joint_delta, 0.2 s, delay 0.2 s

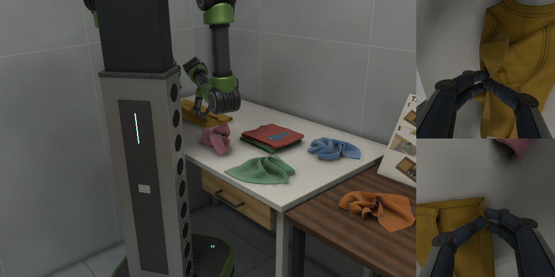R joints -39 -12 117 -30 -94 -111, 342 -54 837, -12 8 -99, -81 56 15, 0, tips 0 -6 141, 12 7 144, -12 7 144. L joints -4 4 107 18 -85 149, 506 171 878, -13 8 -99, 78 -61 -15, 0, tips 0 5 141, 12 -6 144, -12 -7 145. Torso joints 649. Base. Camera -1365 -681 1479, 87 31 -38, 32 -95 -5

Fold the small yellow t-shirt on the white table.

R555513480537521458500t500515492i500487494m500487494 L473577377524499441500t500486493i500513494m500514494 B500500500
